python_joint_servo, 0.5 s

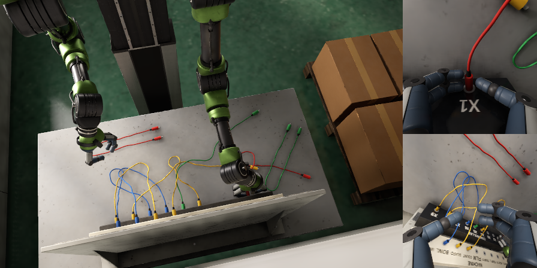R joints -12 -38 142 -27 -71 -116, 314 -200 1060, 19 19 -96, -70 71 0, 24, tips 0 -21 129, 12 20 131, -12 21 131. L joints 2 3 81 -41 -73 -86, 522 304 886, 17 0 -99, 11 99 1, 18, tips 0 18 128, 12 -18 130, -12 -17 130. Torso joints 807. Base. Camera 737 67 2153, -37 7 -93, 19 98 0
right.servo_j([-0.214, -0.655, 2.470, -0.479, -1.239, -2.016])
right.gripper.move(0.024)
right.move_thumb(0.000, -0.021, 0.129)
right.move_index(0.012, 0.020, 0.131)
right.move_middle(-0.012, 0.021, 0.131)
left.servo_j([0.034, 0.057, 1.416, -0.717, -1.274, -1.509])
left.gripper.move(0.018)
left.move_thumb(0.000, 0.018, 0.128)
left.move_index(0.012, -0.018, 0.130)
left.move_middle(-0.012, -0.017, 0.130)
torso.move(0.807)
base.move(0.000, 0.000, 0.000)

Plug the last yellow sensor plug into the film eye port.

right.move_index(0.012, 0.021, 0.131)
left.servo_j([0.042, -0.004, 1.571, -0.710, -1.414, -1.485])
left.gripper.move(0.024)
left.move_thumb(0.000, 0.021, 0.129)
left.move_index(0.012, -0.020, 0.131)
left.move_middle(-0.012, -0.020, 0.131)
base.move(0.000, 0.000, 0.001)
